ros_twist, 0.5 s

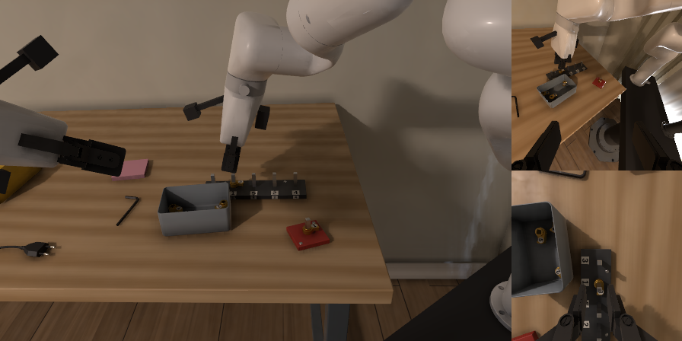R 572 -89 886, 15 20 -97, 81 -59 0, 28. L 380 190 1066, 3 -83 -56, -94 -21 26, 89. Camera -65 244 1278, 73 -45 -51, -55 -84 -5

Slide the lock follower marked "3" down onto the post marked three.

right_twist: {linear: {x: 0.006, y: 0.002, z: -0.004}, angular: {x: 0.00, y: 0.00, z: 0.00}}
right_gripper: {position: 0.028}
left_twist: {linear: {x: 0.000, y: 0.000, z: 0.000}, angular: {x: 0.00, y: 0.00, z: 0.00}}
left_gripper: {position: 0.089}
